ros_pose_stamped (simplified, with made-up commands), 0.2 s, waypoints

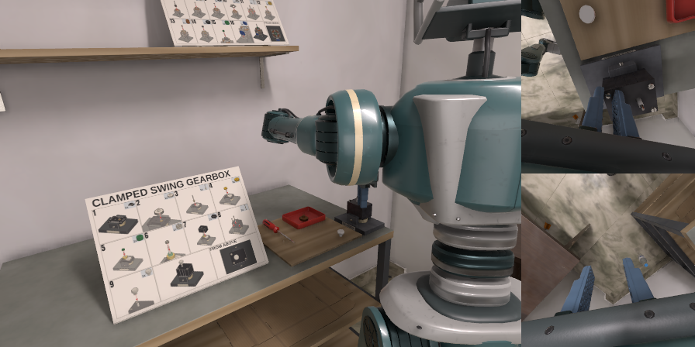R 390 -228 180, -1 0 -100, -2 100 0, 40. L 440 75 97, 1 0 -100, 99 11 1, 13. Base. Camera -549 346 530, 95 6 -30, 5 -100 -6
right_pose: {position: {x: 0.3901, y: -0.2283, z: 0.1795}, orientation: {x: 0.008, y: -1.000, z: -0.001, w: 0.003}}
right_gripper: {position: 0.0396}
left_pose: {position: {x: 0.4396, y: 0.0745, z: 0.0972}, orientation: {x: 0.667, y: 0.745, z: 0.002, w: 0.002}}
left_gripper: {position: 0.0130}
base: {forward: 0.0000, left: 0.0000, turn_left: 0.000}

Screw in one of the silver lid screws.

right_pose: {position: {x: 0.3900, y: -0.2282, z: 0.1795}, orientation: {x: 0.008, y: -1.000, z: -0.002, w: 0.003}}
left_pose: {position: {x: 0.4397, y: 0.0746, z: 0.0971}, orientation: {x: 0.741, y: 0.671, z: 0.002, w: 0.003}}
left_gripper: {position: 0.0070}
base: {forward: -0.0002, left: 0.0001, turn_left: 0.000}
